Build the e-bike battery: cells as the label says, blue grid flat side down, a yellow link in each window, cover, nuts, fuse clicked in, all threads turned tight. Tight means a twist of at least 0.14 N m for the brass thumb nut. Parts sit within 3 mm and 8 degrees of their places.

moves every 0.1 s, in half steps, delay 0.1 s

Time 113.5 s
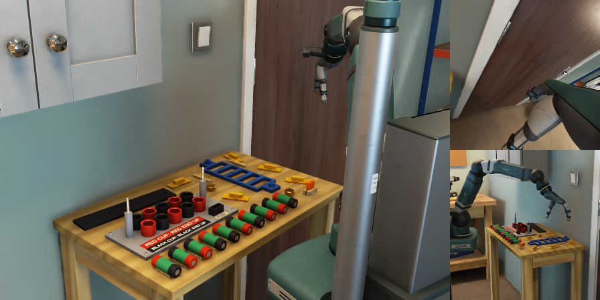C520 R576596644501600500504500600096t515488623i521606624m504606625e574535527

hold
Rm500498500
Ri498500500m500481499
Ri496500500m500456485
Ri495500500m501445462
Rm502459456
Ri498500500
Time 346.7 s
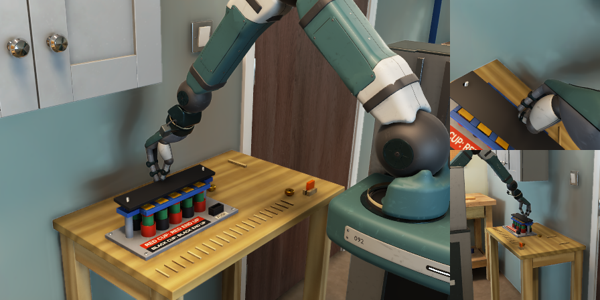C520 R463622544506599492428510568006t515541621i522562628m504562627e530504490

R510480491500500500500t500491502i500501499m500500498
R512476490504500505500t500492502i500502499m501501498
R510474491506500507500t500489501i499510500m501507499
R507480494506500507500t500480501i499520499m500518500
R503486497t500481500i499519499m500519500
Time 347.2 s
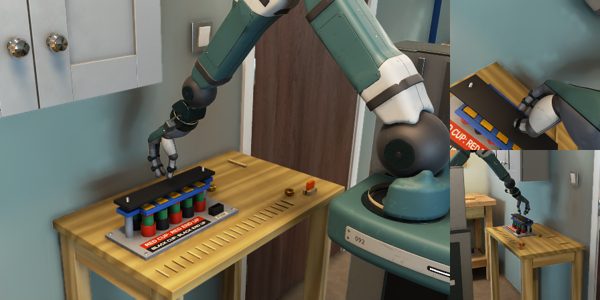C520 R465617542503600494427506569026t515526624i521567626m504568626e534500486

Ri500513499
hold
hold
hold
Rt500499500i500501500
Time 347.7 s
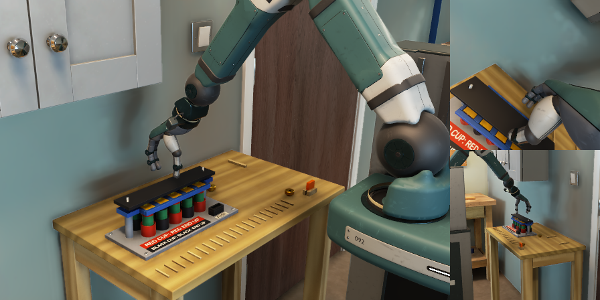C520 R466616542502600495427505569059t515510624i521584625m504584626e534499486

Rt501495501i499506501m500491498
Rt501488501i497514501m500473483
Rt500482499i495518499m501464464
Rt500484498i495514497m502471454
hold
Rt500495499
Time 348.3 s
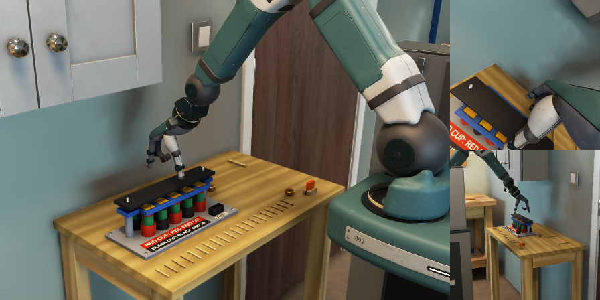C520 R466616542502600495427505569069t515490623i515602625m506544579e534499486

Rm500499495
hold
R502500499t500502501i500499501m500500499
R516500499502498499500t500512501i500489500
R537502498506496498500
R563504496509492495500t500513500i500490499
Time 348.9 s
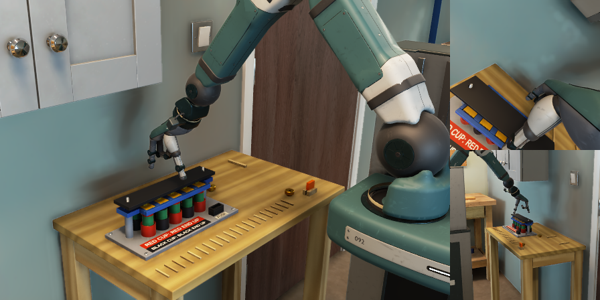C520 R468616542502600497427504568059t515495625i515594626m506543574e536498486

R586508494515490494500t500511500i500489500
R603508496516490491500t500513500i500494500
R611510495518490489500t500506500i500494500
R613510497518490489500t500504500i500497500
R615510496517492487500i500498500
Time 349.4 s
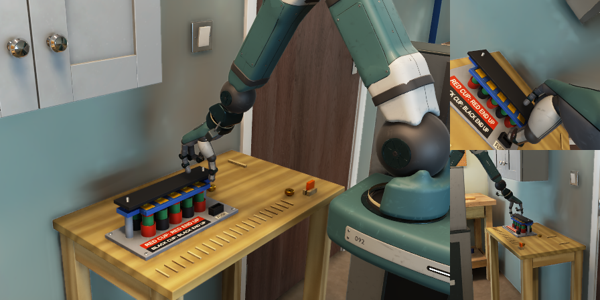C520 R492618541509599510421500562037t515510624i515582625m506543574e546492483

R603522497515494487500t501512499i501488499m500500498
R587542498513494488500t500499500i500499500m500501500
R556562501510494491500t500501500m500500501
R527574501507494494500t499497500m500500501
R509566502503496497500
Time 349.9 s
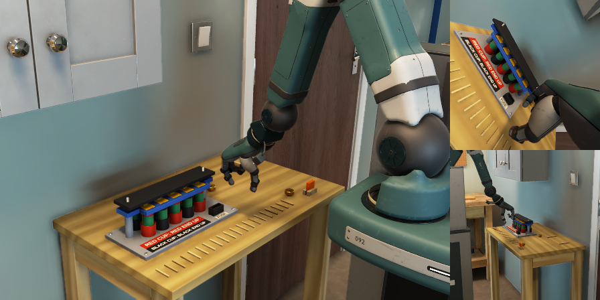C520 R512628540516596523418500557032t515514624i515579625m506544574e547495490

R502546501501498498500
R502524501502498499500
hold
hold
hold
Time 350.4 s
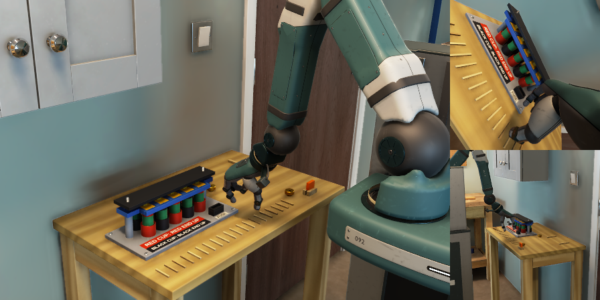C520 R513636540517595525417500555033t515514624i515580625m506543574e543500495

B498500500
B490500500
R500500500 B477500500
B463500500
B450500499
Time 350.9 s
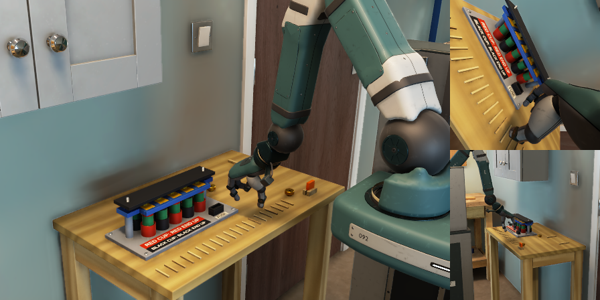C520 R519636546517595525417500556033t515514624i515580625m506543574e549500501

B442500499
B437500499
B437500500
B440500500
B449500500
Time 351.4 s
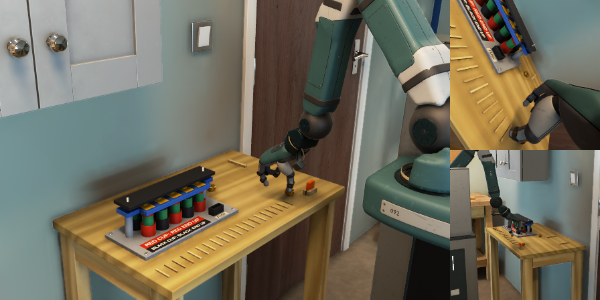C520 R540636570517595524417500556033t515514624i515580625m506543574e570500524

B459500499
B473500499
B487500500
hold
hold
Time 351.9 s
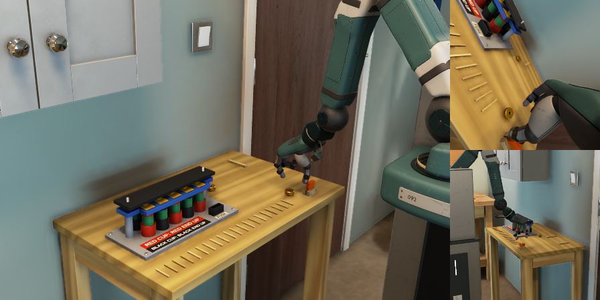C520 R548636579517595524417500556033t515514624i515580625m506543574e578500533

hold
hold
hold
hold
R497512503t500506500i500495500
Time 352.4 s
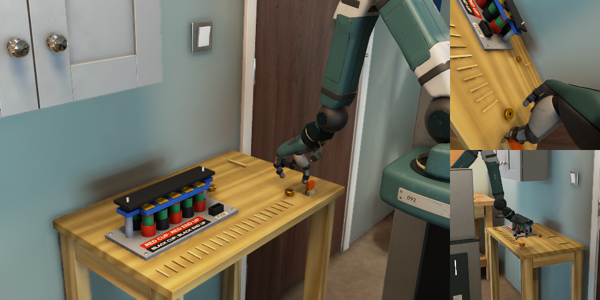C520 R548636578517595525417500556033t515514624i515580625m506543574e578500533

R491524505
R491526505i500495500
R492518502t500504500i500496500
R496508501t501516497i501484497m500500498
R498504501t500505499i500494499m500500499
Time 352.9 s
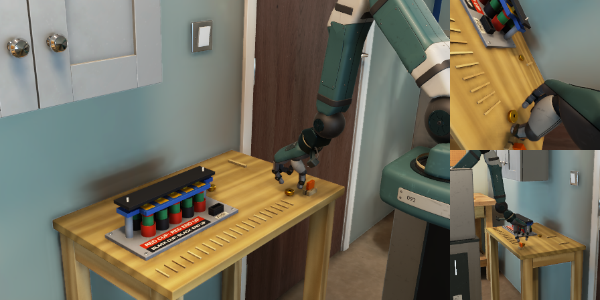C520 R546641579517596524417500556019t515523624i516570625m506543574e575504537

Rt500497501i500503501m500500501
hold
Rt500495501
hold
hold
R500514500
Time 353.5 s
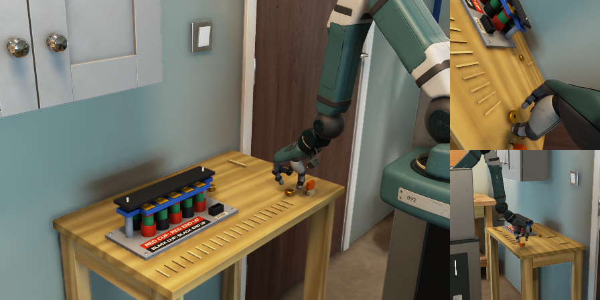C520 R546641580517596524417500555022t515521624i516573626m506543575e575504537

R500528500
R501530502
R500522500
hold
hold
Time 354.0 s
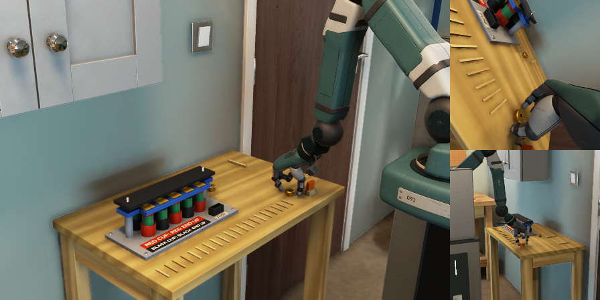C520 R546647579517596524417501556022t515521624i516573626m506543575e573509541

hold
R500500500t500505500i499493499
hold
Rt500505500
Rt500504500i500495500
Rt500504500
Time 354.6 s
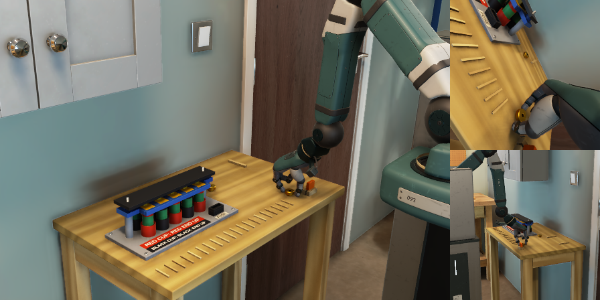C520 R546647580517596524417500556014t515526624i515567625m506543574e573509541

Rt500504500i500496500
Rt500502499
Rt500507498i501493498m500500498
Rt501511497i502488496m500500497
Rt501512497i502488496m500500497
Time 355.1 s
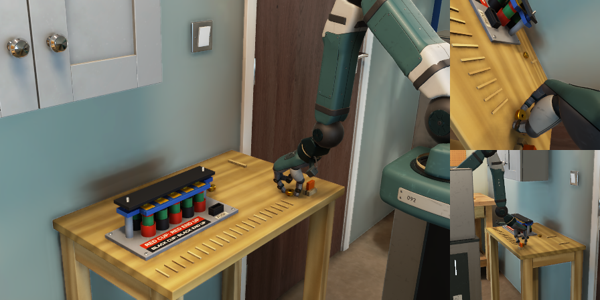C520 R546647580517596524417500556011t515528624i515564625m506543573e573509541

R500488500t501513497i502488497m500500497
R500466500m500500497
R500436500m500500497
R500410500m500500497
R498396499500498500500
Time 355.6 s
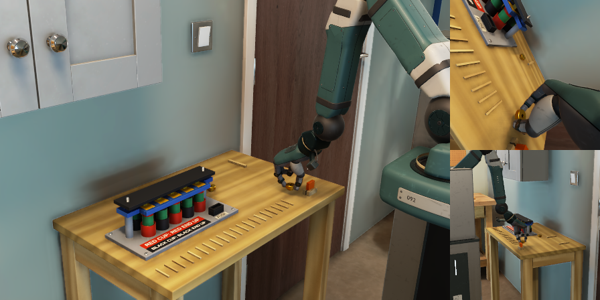C520 R546638580517596524417500556010t515528624i516564625m506544569e578499533

R492392494m500500497
R474412482500492500500
R449442467500484500500m500500497
R424472453500476500500
R407490443500472500500
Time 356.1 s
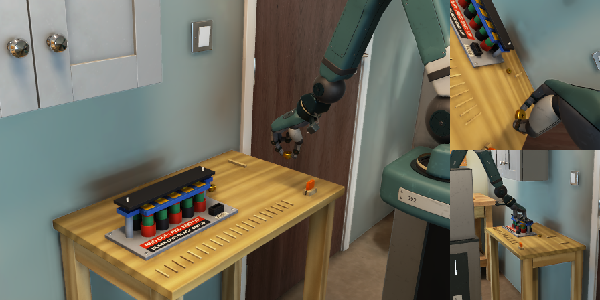C520 R539617575514595526413500549010t515528624i516564625m506544565e585489516

R399498437500472500500m500501498
R398500434498472501500
R395502432498472501500
R395502430500472500500
R395502430501474502500
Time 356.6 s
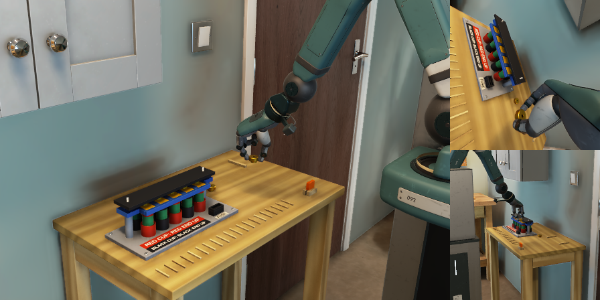C520 R514616560508595529403501525011t515528624i516564625m506545563e576491512

R397500430501474502500
R397502430500476500500
R395502432498478501500
R395502432499478502500
R397500432501480502500
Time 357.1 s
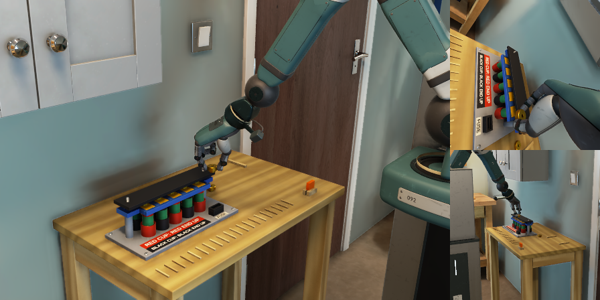C520 R488616544502595530400501504011t515528624i516564625m506545562e564496508

R397500430500480500500
R397500432500482500500
R397502432501482502500
R400500433501484502500
R409500437501486502500
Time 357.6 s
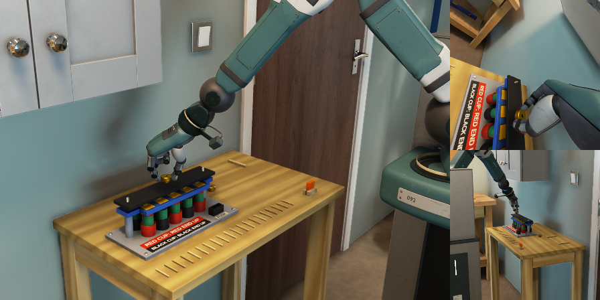C520 R461616528497595530401501487011t515528624i516564625m506545562e551504503

R423502447499488502500
R443506462501492502500
R469512478
R488512489
R498508494
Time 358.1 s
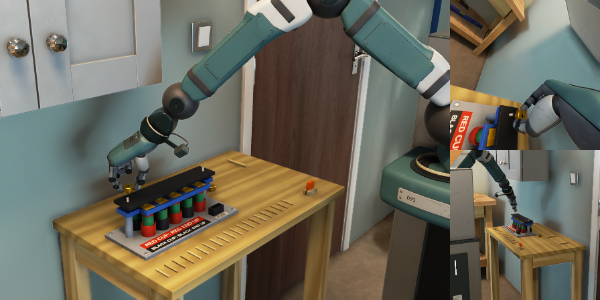C520 R446618518494595529402500480011t515528624i516564625m506545562e544511500

R499502498t502512497
R500500500500500500500
hold
hold
hold
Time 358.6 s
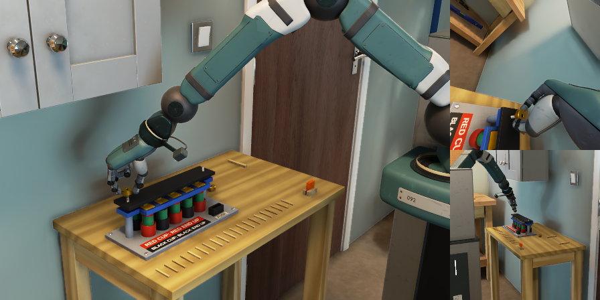C520 R446618518494595529402500480011t516528624i516564625m506545562e544511500

hold
R502506499
R502514499
R500516500498502501500
R500512500496506499500
R499504502487516498500
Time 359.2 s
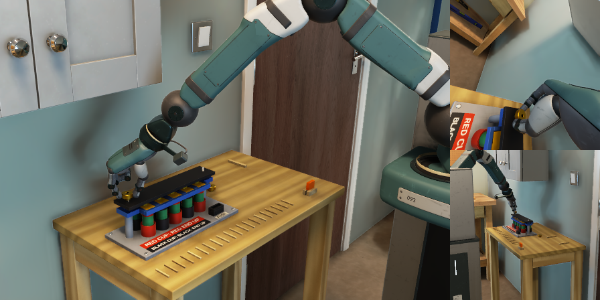C520 R446621518494596528402500481011t516528624i516563625m506545562e543513500

R499500504479528498500
R500500506470540498500
R500500506466544499500
R500500506473536499500
R501502504482524501500t501509498i501491497
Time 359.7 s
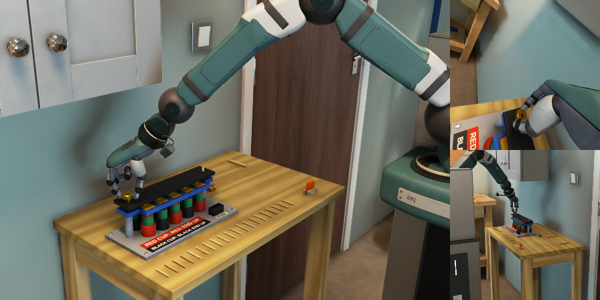C520 R446621518501600505401500512011t516528624i516564625m506545562e543513502

R501502502492512500500t500503499i500497499
Rt500499500i500501500
R500502500500500500500t500497500i500503500
Rt500495500i500505500
Rt500494500i500506500m500499505
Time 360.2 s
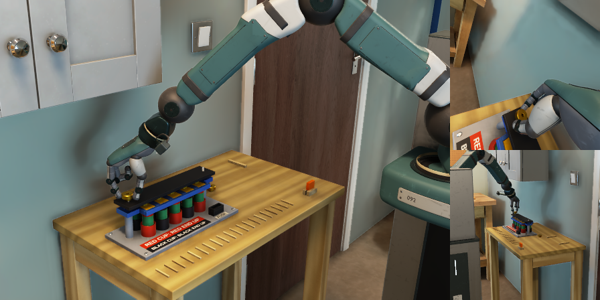C520 R446621518501600502402500518015t515525624i515567625m506545562e543514502

R500498500t500497500i500504500m500499506
Rm500501507
Rm500500506
Rm500500505
Rm500499504
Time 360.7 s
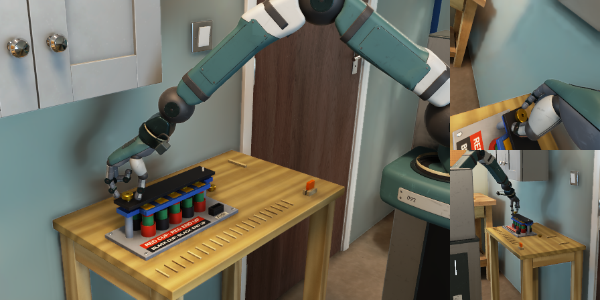C520 R446621518501600502402500518020t515522624i515571625m506544572e543514502

Ri500499500m500500502
hold
R502500501
R515500510500502500500
R528498517500504500500
R532496516500504500500
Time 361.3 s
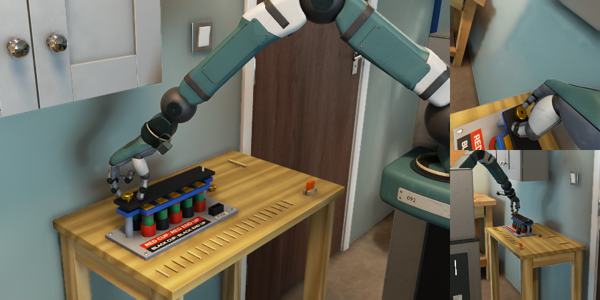C520 R449621520500600502402500519021t515522624i515573626m506544574e544512503

R532498510500504500500
R534500501
R533500491500500500500i501494499
R525500478500496500500i501495499
R513500467500494500500i501495499
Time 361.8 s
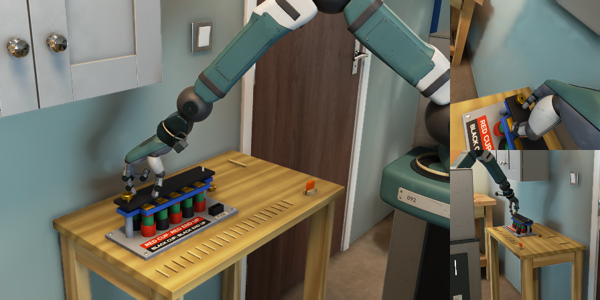C520 R457621520500600502402500520020t515522624i515571625m506544574e548508503

R498500463500494500500
R484500467500494500500
R472500481i500501500
R467502495499498498500i499502501
R468500505i499504501
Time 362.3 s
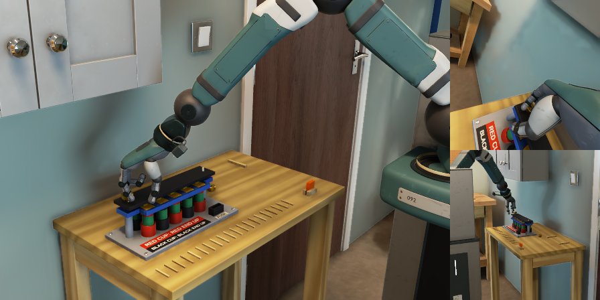C520 R453621514500600501401500516017t515522624i516565624m506544574e546509500

R473500514i499507502
R482500524501504502500i499507501
R492500529i498506501
R504502530500506500500
R514502527
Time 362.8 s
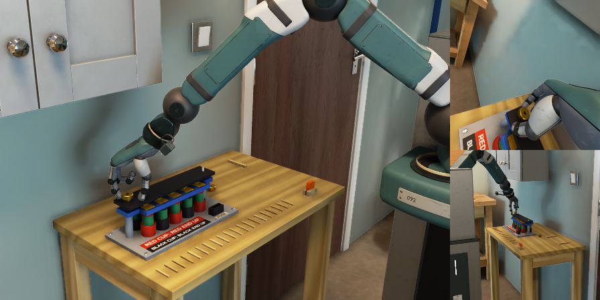C520 R449621518500600502402500518022t515522624i515575626m506544574e544512502

R523500521500504500500i499498499
R526500511500504500500i500496499
R530500502i500495499
R531500493500500500500i501493499
R526500480500496500500i502493499
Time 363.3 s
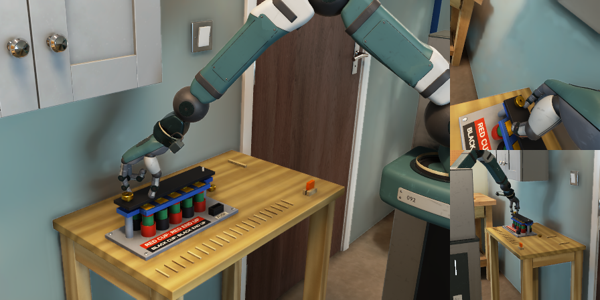C520 R455621521500600501402500521022t515522624i514575625m506544574e547509503

R515500466500494500500i502493499
R498500463500494500500i501496500
R482500466500494500500
R471500479i500501501
R469500494499498498500i500503501
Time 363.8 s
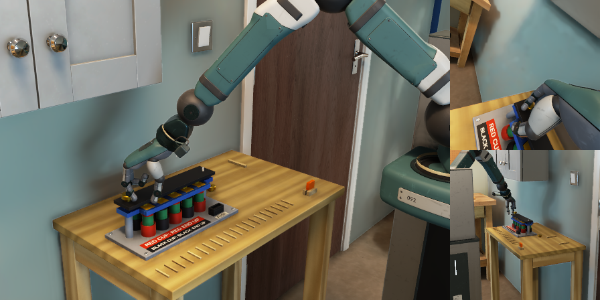C520 R454621514500600501401500516017t515522624i516566625m506544574e547509500

R470500504
R473500514i499506501
R481500522501502502500i499507500
R490500530501504502500i498507500
R503500532500506500500
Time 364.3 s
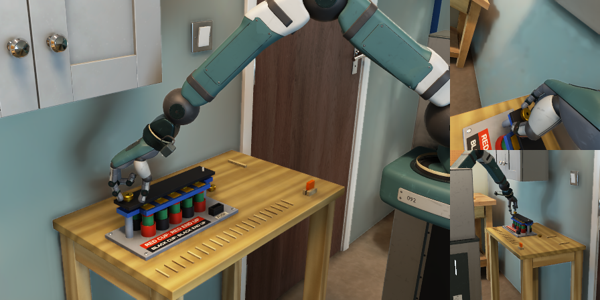C520 R448621517500600502401500517021t515523624i516573625m506544574e544512502

R515500529500506500500
R522500519500504500500i499498500
R528500511i500497500
R530500502500502500500i500495500
R531500493i501493500
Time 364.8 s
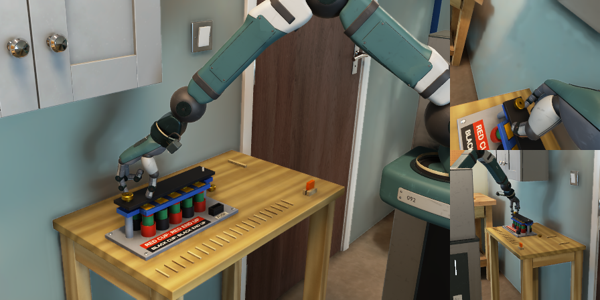C520 R454621521500600502402500520022t515522624i514576626m506544574e546509503

R526500480500498500500i501493499
R514500469500494500500i501493499
R498502463500492500500
R482502466i501498500
R471500479499496498500i501501500
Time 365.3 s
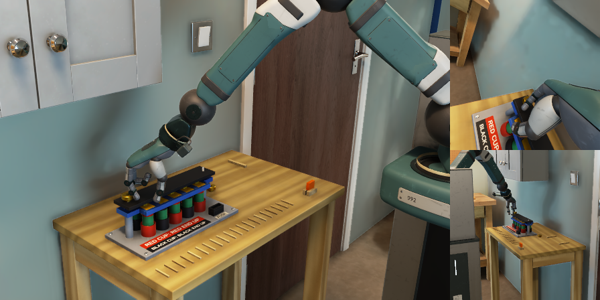C520 R456621514500600502401500517018t515522624i515567625m506544574e547508501

R469500494i500502501
R470500504i500504501
R473500514i499506501
R476500524501504502500i499506501
R480500531i498506501
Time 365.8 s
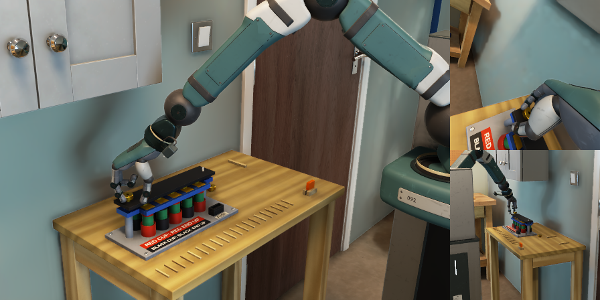C520 R448621515501600502401500516019t515523624i516570625m506544574e544512501

R490500524500504500500
Ri499501500
Ri500498499
hold
R501500502
R511500509500502500500
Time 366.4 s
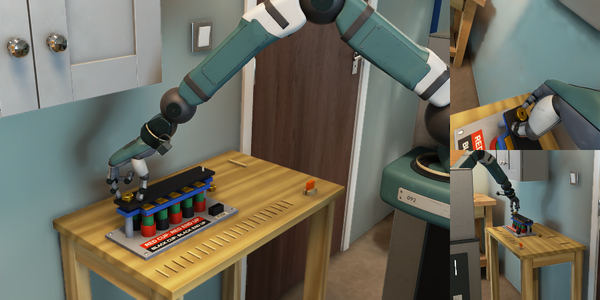C520 R447621519501600501402500518020t515522624i515571625m506544574e543513502

R523500514500504500500
R529498515
R530500510500502500500
R532500501i501495500
R533500491i501493500
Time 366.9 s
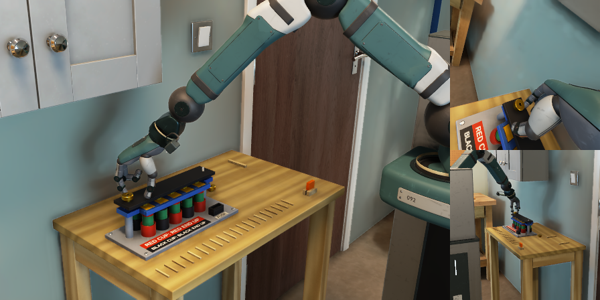C520 R453622521500600502402500520022t515522624i514575625m506544574e546510503

R527500478500498500500i502493500
R515500466500494500500i502494499
R498502463500492500500
R482502468499494498500i500501500
R472500481499496498500i499503500
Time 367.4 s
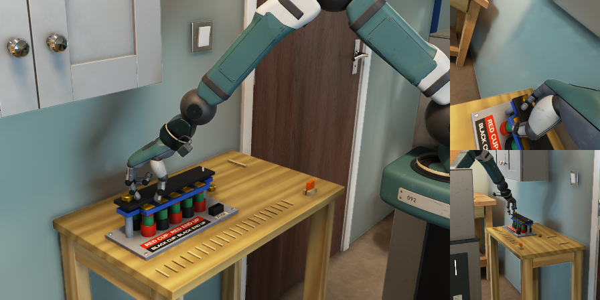C520 R456622515500600502401500517018t515522624i516567625m506544574e547508501

R469500494500498500500
R470498504i499504501
R473500514500502500500i499506501
R482500524500504500500i498506501
R492500529
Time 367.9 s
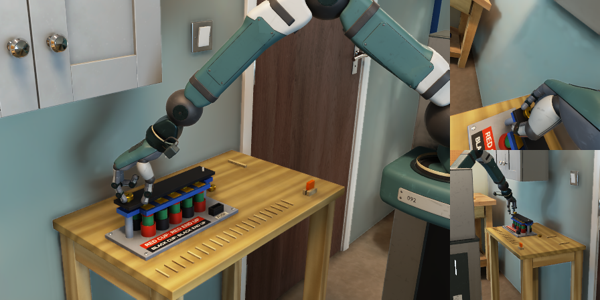C520 R449622515501600502401500516019t515523624i516570625m506544574e544512501

R504500530500506500500
R514500527500506500500
R520500519i500497500
R524500512500502500500i500496500
R518500505500502500500i500494499
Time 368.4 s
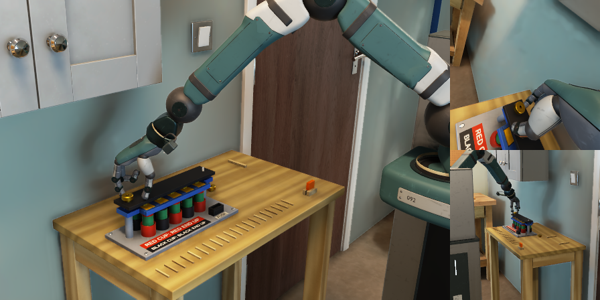C520 R451622521500600502402500520022t515523624i514576626m506544574e545511503

Ri501493499
Ri501492499
R502500499
Ri502493499
R505500496
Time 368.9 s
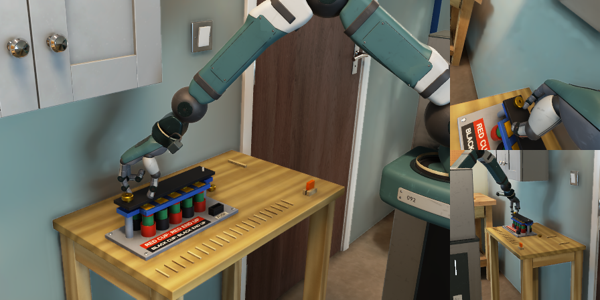C520 R453622522500600501402500521020t515522624i514572625m506544574e546510504

R519500495
R528500490i501496500
R520498476500496500500
R505498465500494500500i500501500
R493500460500492500500i500503500
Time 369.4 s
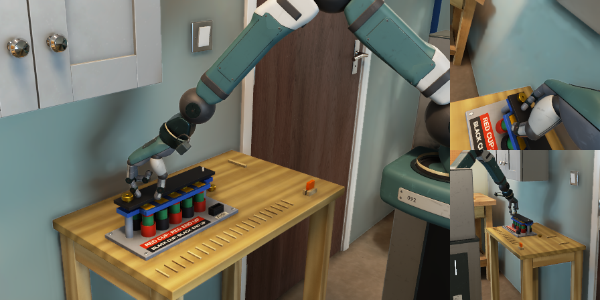C520 R457621518500600502402500519018t515522624i516567625m506544574e548508502

R484500465500494500500
R471500473500494500500i499503500
R465502485
R464500504500500500500
R471500521500504500500
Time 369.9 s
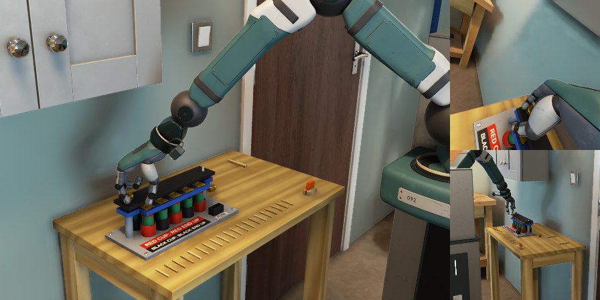C520 R451622512500600502401500514020t515523624i515571625m506544574e544511500

R486498531500506500500
R501500533500506500500
R511500530501506502500
R517500530500506500500i500497500
R525500528500506500500
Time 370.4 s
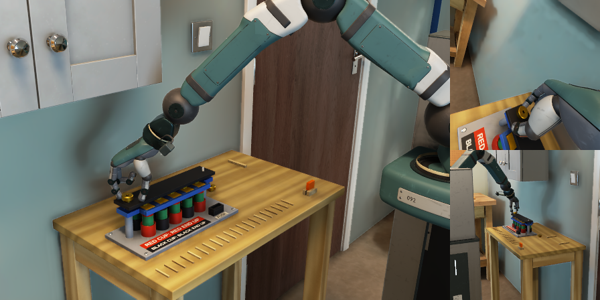C520 R449622519500600501402500519021t515523624i515575625m506544574e544512503

R533500520i501494500
R536500502
R533498484500498500500i500498500
R518500470500496500500i500501500
R504500463500494500500
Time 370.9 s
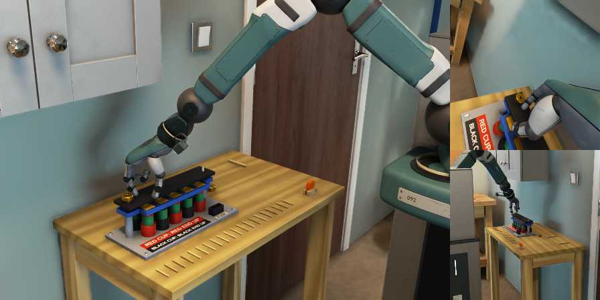C520 R456622521500600501402500521019t515522624i516569625m506544574e547508503

R493502462500492500500
R481500464500492500500
R469500473499494498500i500503500
R465500485
R464500504500500500500i499500500
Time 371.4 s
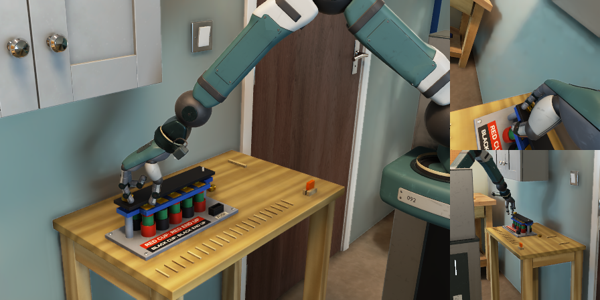C520 R453622512501600502401500515020t515522624i516571625m506544574e545510500

R473500520500502500500
R486500531501504502500
R501500533500506500500
R511500530500506500500
R517500530500506500500i500498500
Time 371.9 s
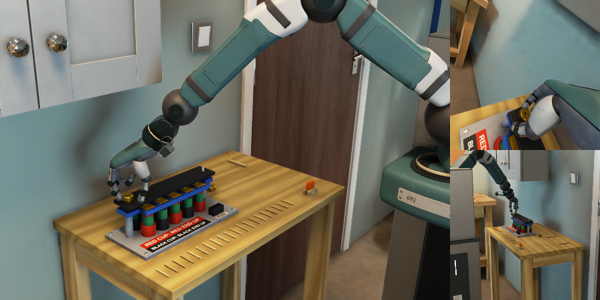C520 R448622518501600502402500518021t515522624i515574626m506544574e544512502

R525500528500506500500i501496499
R533500522i501495499
R537500504i501495499
R533500484
R520500469500496500500i499500500
